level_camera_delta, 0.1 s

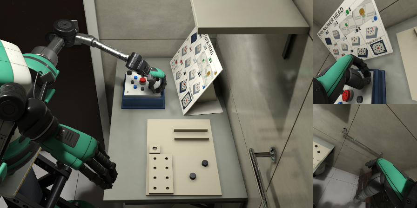R -146 607 434, 0 100 0, 98 0 -19, 96, tips 15 -12 123, 21 106 124, 4 106 125, -13 107 122, -28 104 102. L 14 1059 1213, 2 100 1, -86 3 -51, 16, tips 17 -30 124, 24 -62 125, 6 -60 124, -11 -43 55, -22 -42 51. Base. Camera 1154, 1 69 72, 100 -1 0

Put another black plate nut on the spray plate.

R500500501t500500500 L502501502500500500485t500487496i499506498m500506498r500500500l500500500 B500500500
